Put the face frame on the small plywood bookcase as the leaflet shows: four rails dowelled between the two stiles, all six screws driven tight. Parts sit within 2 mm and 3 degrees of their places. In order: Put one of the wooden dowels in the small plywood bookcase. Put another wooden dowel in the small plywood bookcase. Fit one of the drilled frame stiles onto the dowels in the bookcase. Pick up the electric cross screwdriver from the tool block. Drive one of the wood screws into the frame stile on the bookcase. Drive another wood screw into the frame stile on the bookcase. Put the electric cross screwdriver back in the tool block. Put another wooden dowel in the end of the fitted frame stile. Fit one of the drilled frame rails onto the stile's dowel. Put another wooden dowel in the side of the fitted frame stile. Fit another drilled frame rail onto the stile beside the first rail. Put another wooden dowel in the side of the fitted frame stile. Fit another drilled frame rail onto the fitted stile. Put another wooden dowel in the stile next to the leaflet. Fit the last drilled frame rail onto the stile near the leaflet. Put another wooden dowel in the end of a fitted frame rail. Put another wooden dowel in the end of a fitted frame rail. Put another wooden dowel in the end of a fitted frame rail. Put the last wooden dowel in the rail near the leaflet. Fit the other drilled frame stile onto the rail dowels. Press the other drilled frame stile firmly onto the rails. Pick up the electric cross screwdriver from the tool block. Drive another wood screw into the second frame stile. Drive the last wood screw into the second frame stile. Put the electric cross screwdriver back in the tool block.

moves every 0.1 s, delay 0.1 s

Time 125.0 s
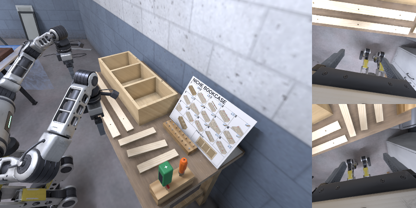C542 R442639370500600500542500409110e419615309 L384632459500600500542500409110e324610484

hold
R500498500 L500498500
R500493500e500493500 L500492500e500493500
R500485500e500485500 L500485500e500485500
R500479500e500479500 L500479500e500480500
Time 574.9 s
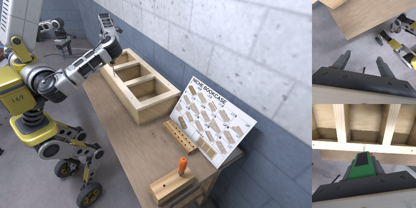C542 R429629503501600500575499434042e450584435 L344644533497600496488495401077e275605533

R501518502
hold
hold
hold
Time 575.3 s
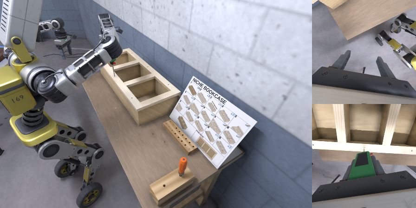C542 R429629503501600500575499434042e450584435 L344644533497600496488495401077e275605533

hold
R501517502
R501517502
R501517502
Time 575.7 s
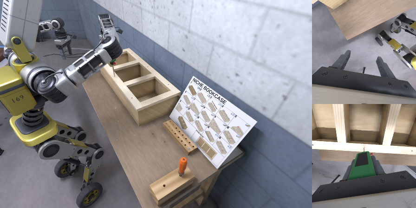C542 R429630503501600499575499434042e450584435 L344644533497600496488495401077e275605533

R501517501
R501517501
R502517502
R502517502
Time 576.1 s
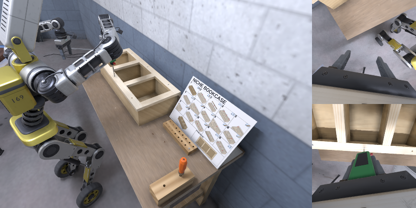C542 R429630503501600500575499434042e450584435 L344644533497600496488495401077e275605533

R501517502
R501517502
R501518502
hold
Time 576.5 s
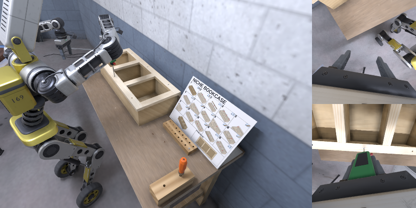C542 R429630503501600499575499434042e450585435 L344644533497600496488495401077e275605533

hold
hold
R501517501
R501517501
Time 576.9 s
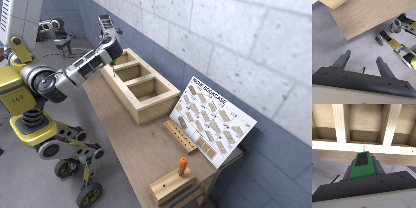C542 R429631503501600499576499434042e450585435 L344644533497600496488495401077e275605533

R502518502
hold
hold
R501518502
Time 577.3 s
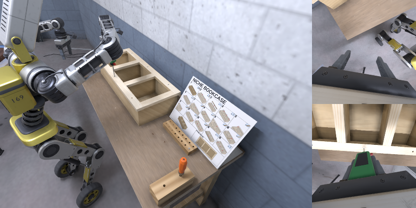C542 R430631503501600499576499435042e450585435 L344644533497600496488495401077e275605533

hold
hold
R501518501
hold
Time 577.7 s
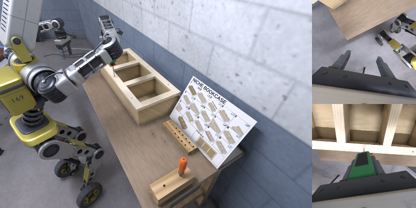C542 R430631503501600499576499435042e450585435 L344644533497600496488495401077e275605533

hold
R502518502
hold
hold
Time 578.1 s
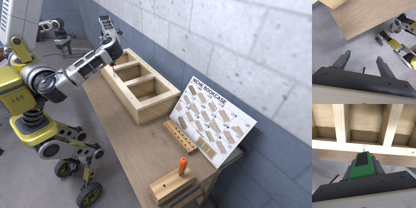C542 R429632503501600500577499436042e450585435 L344644533497600496488495401077e275605533

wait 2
R501514502
R501508501
R501498501
R502487499
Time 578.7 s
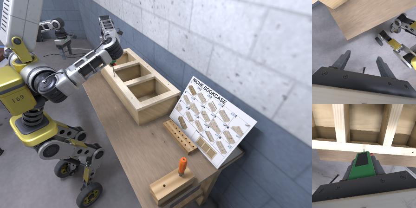C542 R430631503500600499576499434042e450585435 L344644533497600495488495401077e275606533

R506481493
R512480484
R521488474
R528496466e520500463
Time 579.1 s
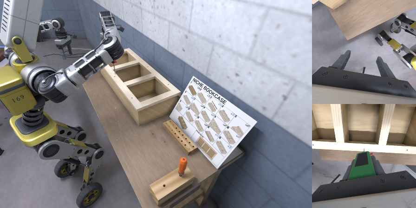C542 R434625498500600500575500434042e452583431 L344644534497600495488495401077e275605533

R532499462e520502459
R533500460e518504458
R533500460e515506459
R533500461e512508459
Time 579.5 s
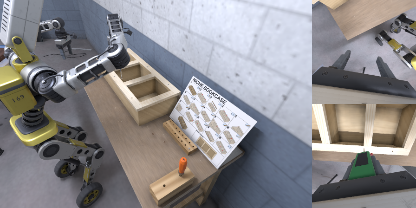C542 R448625482500600500575500434042e460584414 L344644534497600495488495401077e275605533

R533500461500500500500e510510460
R532501460e507509460
R532501460e504509461
R533500461e502510464
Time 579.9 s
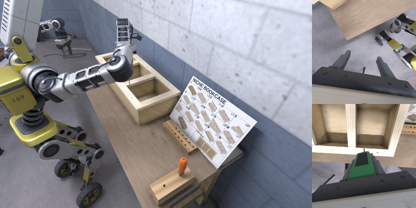C542 R462625464500600500575500434042e465588396 L344644533497600495488495401077e275605533

R533500461e500510466
R532500461
R533500460
R533500461
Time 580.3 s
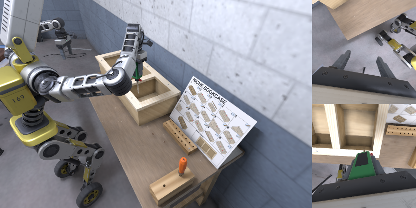C542 R477626447500600501575500434042e465593381 L344644533497600495488495401077e275606533

R532500462
R529500465
R522500473
R514500483
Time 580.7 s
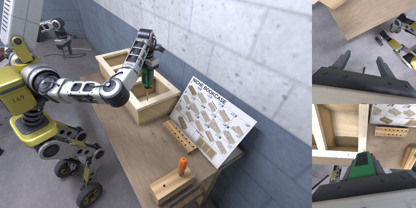C542 R490626431500600501575500434042e464598370 L344644533497600495488495401077e275606533

R507499492
hold
hold
hold
B500500495
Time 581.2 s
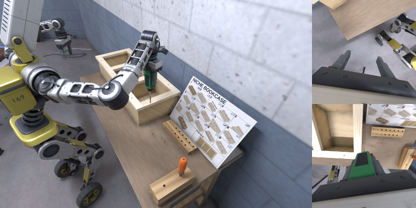C542 R493626428500600500575500434042e463599368 L344644533497600496488495401077e275606533

B500500482
B500500465
R500500498 L501500499 B500500450
B500500441
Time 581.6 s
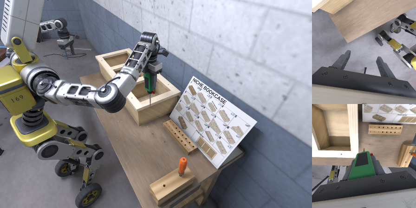C542 R493626417500600500570500428042e457599357 L352644533497600496481495402077e286606539

R500499499500501500500 L501500500 B500500439
B500500445
B500500456
B500500473
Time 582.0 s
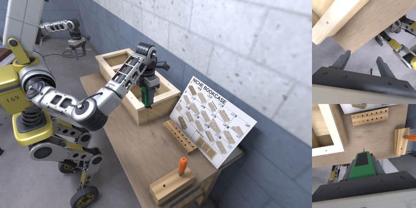C542 R491626393500600500557500418042e448599342 L370644530496600496466495406077e303606546

L498500501 B503500490
R500499502 B513500500
B526500502
B535500501
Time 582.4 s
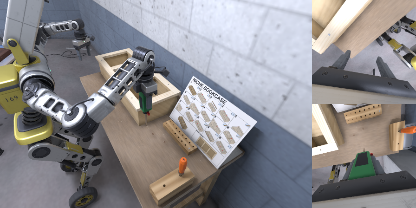C542 R492626388501600500553500415042e448599340 L378644531496600497461495408077e313606550

R501500501 B532500500
B518500500
B504500506
B498500521
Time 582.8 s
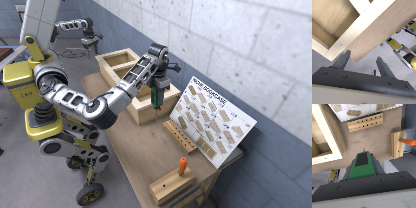C542 R502626395500600500553500415042e456599345 L388645538496600496461495408077e321606555

R499498501500499500500 L498500500 B498500539
R501499503 B500500553
R500499502 B500500559
B500500557
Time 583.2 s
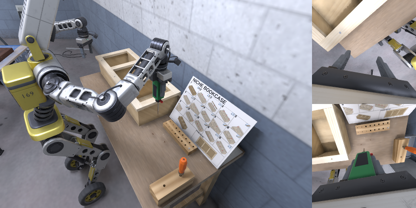C542 R504626410500600500562500422042e464599356 L375644540496600496471495404077e307606550

B500500548
B501500532
B501500514
R500499498 L501500499
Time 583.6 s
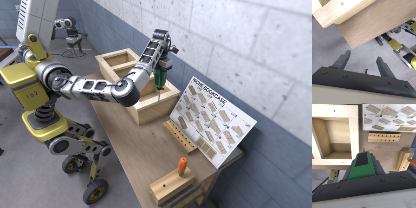C542 R505626432500600500573500432042e474598373 L359644541497600496486495401077e290606542

R500499498
L500500500
hold
hold
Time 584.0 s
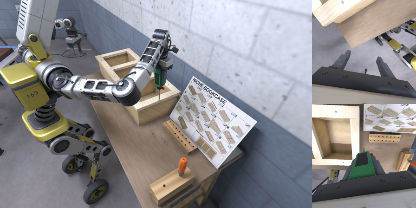C542 R505626432500600500573500432042e474599373 L359644541497600496486495401077e290606542

hold
R504502495
R509506488
R517511478
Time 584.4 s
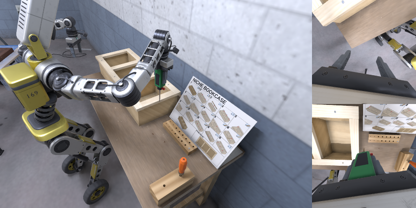C542 R506627431500600500573500432042e474599373 L359644541497600496486495401077e290606542

R523515471
R526518466
R527519464
R528519464
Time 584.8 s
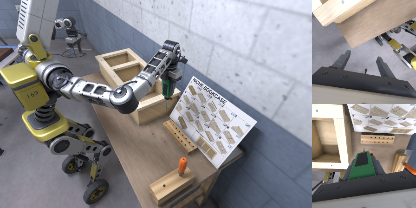C542 R517634417500600500573500432042e472603367 L359644541497600496486495401077e290606542

R528519464
R528519465
R528519464
R528519464
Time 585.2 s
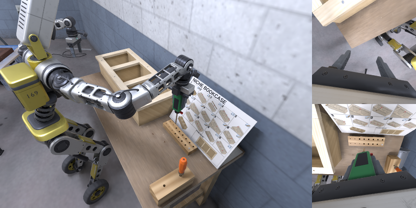C542 R529643402499600500573500432042e471606364 L359644541497600496486495401077e290606542

R528519465
R527518467e506498511
R525517469e508497515
R519511477
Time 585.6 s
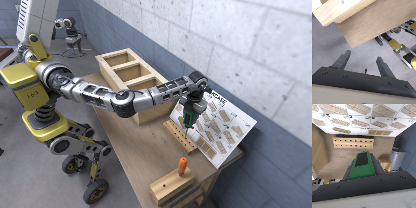C542 R542653385499600500573501432042e473606368 L359644541497600496486495401077e290606542

R512507486
R506502494
hold
hold
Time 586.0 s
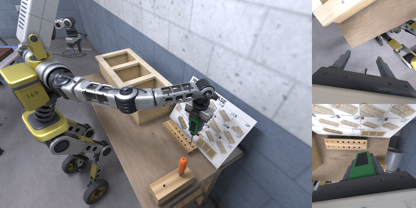C542 R546655381500600500573500432042e474607372 L359644541497600496486495401077e290606542

hold
R499502500
R499506499
R498509499
R497511499
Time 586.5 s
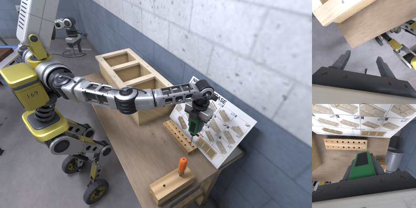C542 R545657380500600500573500432042e474608370 L359644541497600496486495401077e290606542

R498510499
R499508499
R500505500
R500506499
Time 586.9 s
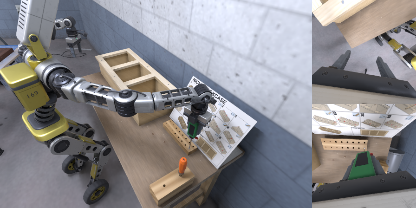C542 R545661380500600500573500432042e473609369 L359644541497600496486495401077e290606542

hold
hold
R500506499
hold
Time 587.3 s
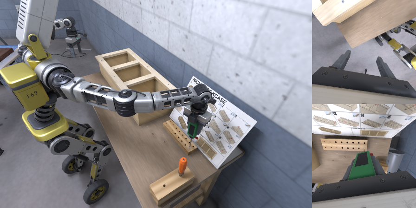C542 R545661380501600500573499432042e473609369 L358644541497600496486495401077e290606542

hold
hold
hold
hold
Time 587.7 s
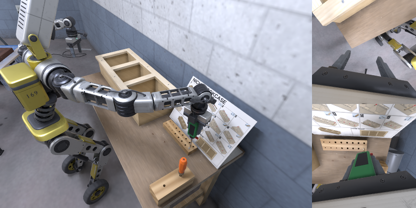C542 R545661380501600500573499432042e473609369 L358644541497600496486495401077e290606542

hold
hold
hold
hold
